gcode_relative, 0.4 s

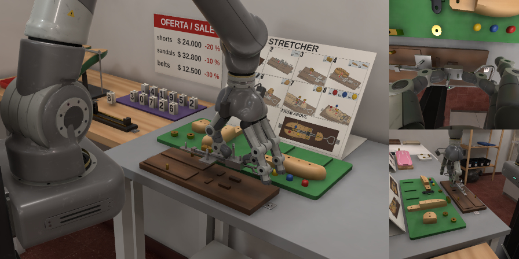R 469 -23 75, 0 0 -100, 27 -96 0, 33, tips 0 -31 160, 30 95 177, 0 25 160, -30 95 177. Camera -159 -745 547, 53 75 -39, 82 -57 1

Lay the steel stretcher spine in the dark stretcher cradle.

G91 G1 X-14.8 Y-0.2 Z-8.0 A0.4 B-0.1 C0.0 S17.9
